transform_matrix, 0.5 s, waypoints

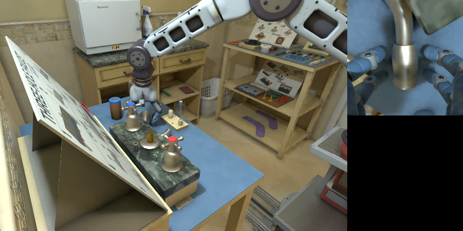R 720 -577 27, -5 -10 -99, 85 -53 1, 50, tips 19 -33 147, 18 33 147, -18 33 147, -18 -33 146. Base. Camera 1054 41 467, -52 -68 -52, -81 59 3
matrix: 0.530 0.847 -0.052 0.720 0.841 -0.532 -0.100 -0.577 -0.112 0.010 -0.994 0.027; gripper: 0.050; thumb: 0.019 -0.033 0.147; index: 0.018 0.033 0.147; middle: -0.018 0.033 0.147; ring: -0.018 -0.033 0.146
base: 0.000 0.000 0.000

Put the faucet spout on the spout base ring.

matrix: 0.530 0.847 -0.050 0.720 0.841 -0.532 -0.102 -0.578 -0.113 0.012 -0.994 0.027; gripper: 0.031; thumb: 0.019 -0.022 0.147; index: 0.018 0.022 0.147; middle: -0.018 0.022 0.147; ring: -0.018 -0.023 0.146
